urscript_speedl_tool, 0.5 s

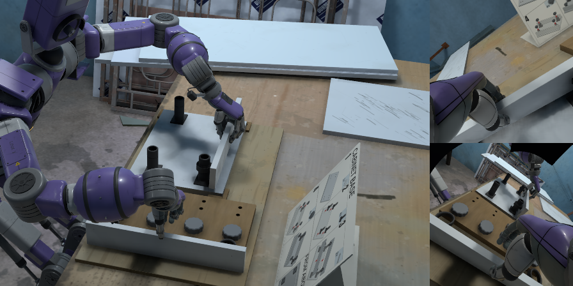R -72 1050 1236, 0 100 0, 21 0 98, 43, tips 15 17 124, 24 75 125, 6 76 125, -10 40 66. L 87 1072 1678, -1 100 0, -99 -1 17, 11, tips 15 -32 125, 25 -57 126, 6 -59 125, -10 -43 56. Base. Camera 1941, 3 55 84, 100 -5 0

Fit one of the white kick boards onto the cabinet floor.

speedl(in_tool([0.000, 0.000, 0.000, 0.00, 0.00, 0.00]), a=5) # right
rq_move(140) # right
set_thumb([0.000, 0.000, 0.000]) # right
set_index([0.000, 0.000, 0.000]) # right
set_middle([0.000, 0.000, 0.000]) # right
set_ring([0.000, 0.000, 0.000]) # right
speedl(in_tool([-0.001, 0.001, 0.026, 0.00, 0.00, 0.00]), a=5) # left
rq_move(255) # left
set_thumb([0.000, 0.000, 0.000]) # left
set_index([0.000, 0.000, 0.000]) # left
set_middle([0.000, 0.000, 0.000]) # left
set_ring([0.000, 0.000, 0.000]) # left
set_base([0.000, 0.000, 0.000])
